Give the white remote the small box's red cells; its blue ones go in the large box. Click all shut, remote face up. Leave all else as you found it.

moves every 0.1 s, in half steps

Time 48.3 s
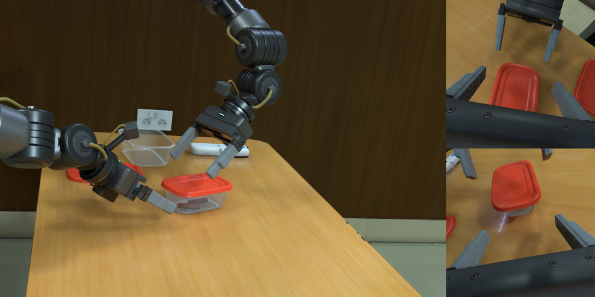C515 R475607536564555554564500423110e385548459 L490593548446571455436500577110e485503610

hold
hold
R507508508 L491510495
R517516515500502500500 L482520488500502500500e495508493
R529520523 L476532482e492512486
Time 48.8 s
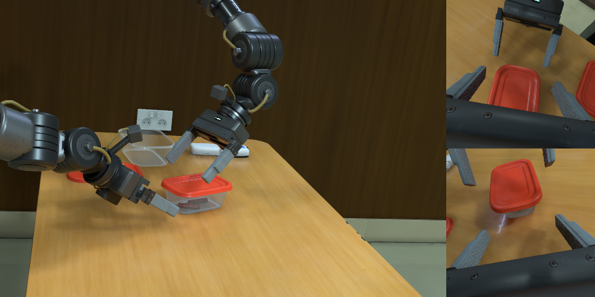C515 R477609538565555553564500423110e387549461 L488596546445570455437500577110e484504609

R535520527500502500500 L478536483e488518481
R537514528 L485536489e486522480
R533510530 L493530494e487518479
R529506525 L499518498e492510486
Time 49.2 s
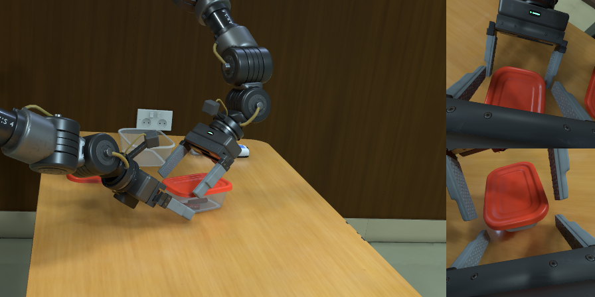C515 R485612544565554553563500423110e393550469 L485602544445570455437500578110e481507605

R523504519 Le498504494
R513500510
R504500505
hold
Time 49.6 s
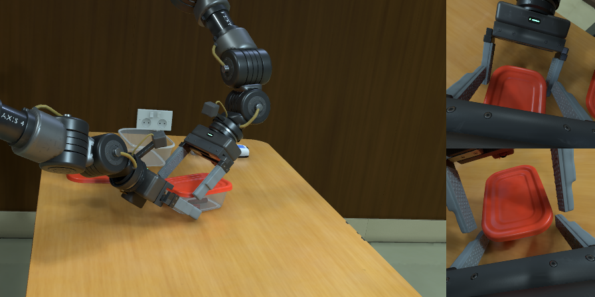C515 R487612546565555553563500422110e396550472 L485603544445570455437500577110e481508604

R500500500500500500460 L500500500500502500460
R500500500500500500460 L500500500500502500460
R500500500500500500460 L500500500500500500460
R500498500500500500460 L500500500500498500460
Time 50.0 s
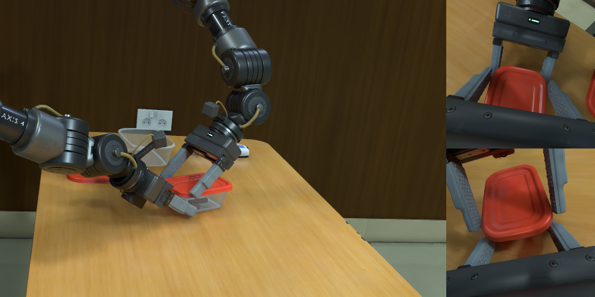C515 R487612546565555553563500422073e396550472 L485603544445570455437500578092e481508604

R500498500500500500460 L500500500500500500490
R500498500500500500490 L500500500502500499490
R500500500500500500490 L500500500502500499490
R500500500500500500490
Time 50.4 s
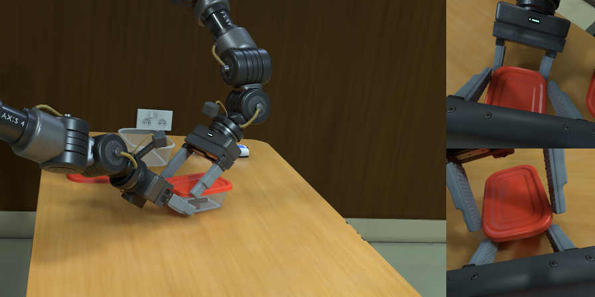C515 R487612546565555553563500423071e396550472 L485603544445571456437500578092e481508604

L498500501500500500500
hold
hold
hold
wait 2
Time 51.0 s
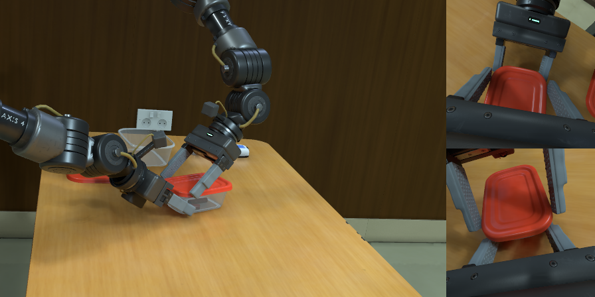C515 R487612546565555553563500423071e396550472 L485603544445571456437500578092e481508604

L500492500
L500482500
L500466500
L500458500e524464533
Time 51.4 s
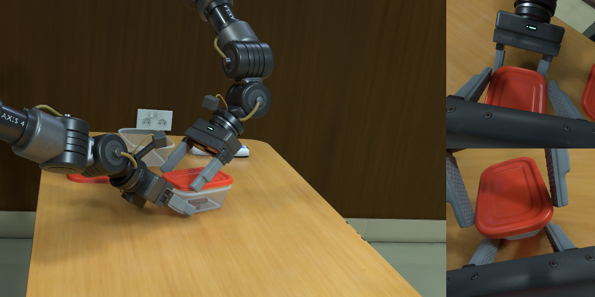C515 R487612546565555553563500422071e396550472 L485598544445571456437500578092e483505607

L501458502
L498468501
L500480500
hold
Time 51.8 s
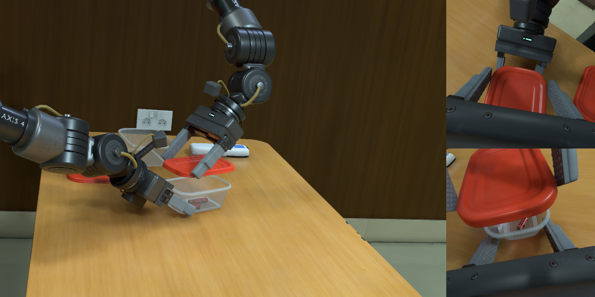C515 R487612546565555553563500422071e396551472 L485593544445571456437500578092e486500611

hold
hold
L505500517500494500500
L513500538501486497500
L523498568501474497500
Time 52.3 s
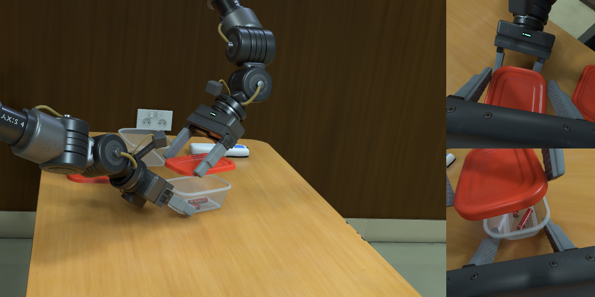C515 R487612546565555553563500422071e396551472 L486593548447571454434500575092e487500617

L529498590502466499500
L534502603500462500500
L534510603498462501500
R499500498 L531534595496464501500
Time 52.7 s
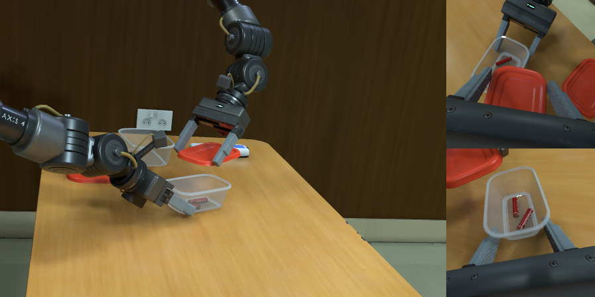C515 R487612546565555553563500422071e396551472 L493593567461572442417500556092e485500643

L528556588496468501500
L524572570496474501500
L520574556497478503500
L510566535
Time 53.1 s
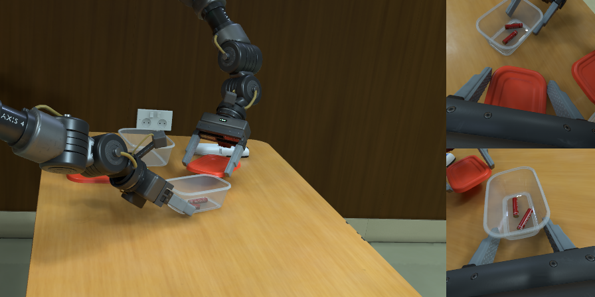C515 R487612546565555553563500422071e396551472 L498607583472569434408499538092e478509652

L503546514500494500500
L500524500
hold
hold
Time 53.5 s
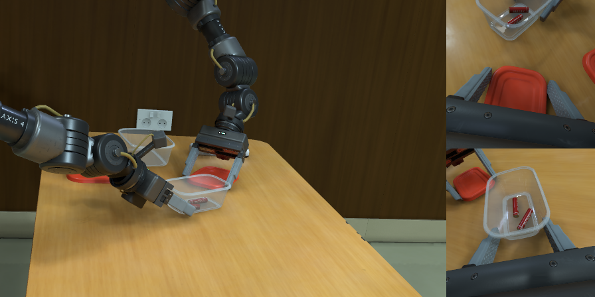C515 R487612546565555553563500422071e396551472 L499613585474569433407499536092e476514649

hold
hold
hold
R500498500500500500539 L500500500500500500518
L501500497
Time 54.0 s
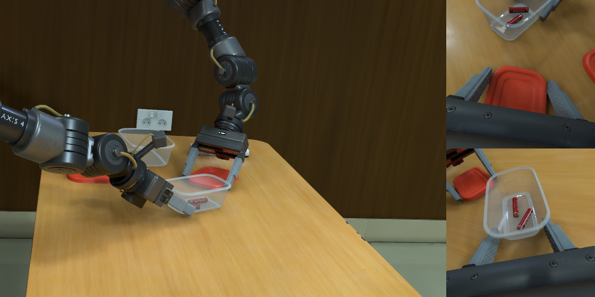C515 R487612546565555553563500422075e396551472 L499613585474569433407500536092e476514649

hold
hold
L500500500
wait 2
L498500501
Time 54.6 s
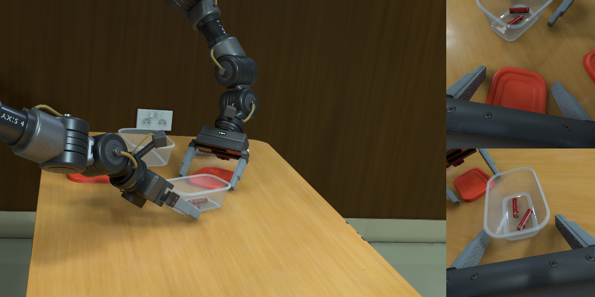C515 R487612546565555553563500422110e396551472 L499613584474569433407500536110e476514649

R494500496 L498490501
R482498488 L501474502
R465492473500498500500 L500464511507490501496
R448488461500496500500 L494466528521474504500
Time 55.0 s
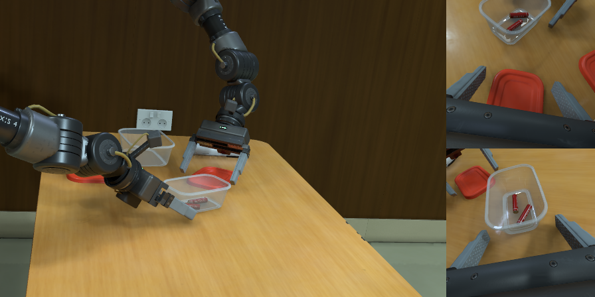C515 R484611543565555553563500423110e393550468 L499609585475570433406499533108e477510653

R431484452498484501483 L492476544531460507493
R419482453495466504500 L493488552533450506500
R414480450496452506471 L492498557533444506496
R412480453499446503500 L494500556531442503500
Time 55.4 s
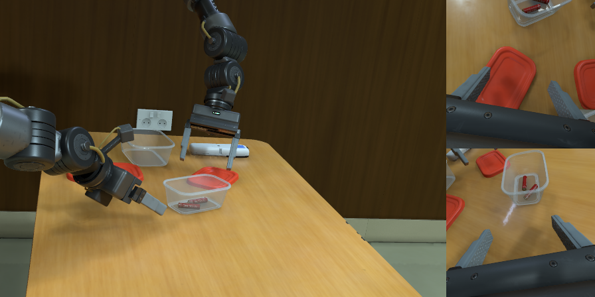C515 R468608534552558563578500437092e388544451 L497606595492583445400490499097e472505669

R414480452503446501484 L494500556528440500495
R418480457504448500500 L492500557525440497500
R432482465506458500500 L492498557519438494495
R451488474506470498500 L494498556516438491500
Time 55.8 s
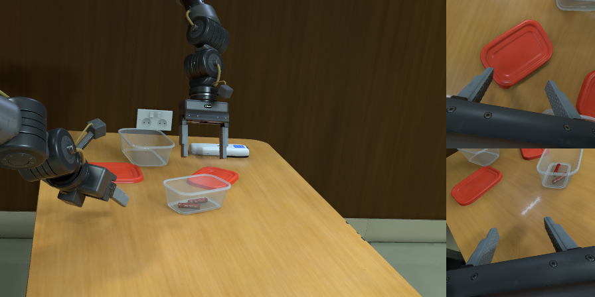C515 R452604525528556578594500467076e389534437 L496606607514592463411496455087e466504679

R471494486504482499500 L495498558513438489496
R489496494502490499500 L495496558509436484500
L492496557503438481497
L492494557500438478500
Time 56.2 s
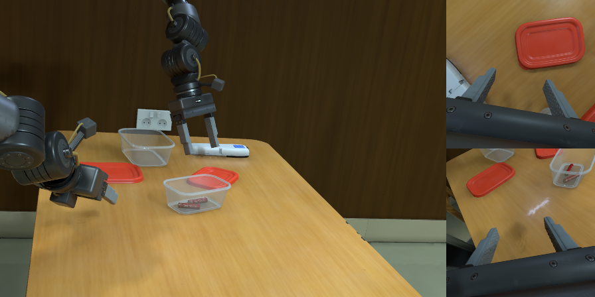C515 R448603523521554581597500475076e389532435 L495605619537591480440507421080e458505686

L493494559499440477497
L494494556496440474500
L494492554493442473500
L491492553493446471500e470530501
